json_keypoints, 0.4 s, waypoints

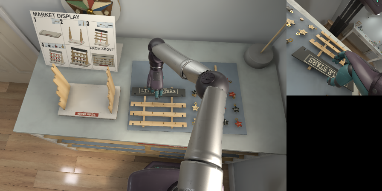R 547 103 49, 0 0 -100, -100 -4 0, 56, tips 15 11 124, 24 82 125, 6 82 125, -10 40 67, -21 39 59. Base. Camera 124 109 988, 38 7 -92, 9 -100 -4
{"arm": {"points": [546.8, 102.2, 168.9, 584.5, 104.4, 48.8, 508.6, 101.2, 48.9], "thumb": [14.8, 11.4, 124.4], "index": [23.7, 82.1, 125.1], "middle": [6.4, 82.5, 125.2], "ring": [-10.0, 40.0, 66.5], "little": [-20.9, 39.3, 59.3]}, "base": [0.0, 0.0, 0.000]}

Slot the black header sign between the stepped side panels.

{"arm": {"points": [545.6, 100.9, 146.1, 584.4, 101.8, 26.2, 508.1, 98.6, 25.9], "thumb": [14.8, 10.9, 124.4], "ring": [-10.1, 40.1, 66.7], "little": [-21.4, 38.9, 58.6]}, "base": [0.0, 0.2, 0.000]}
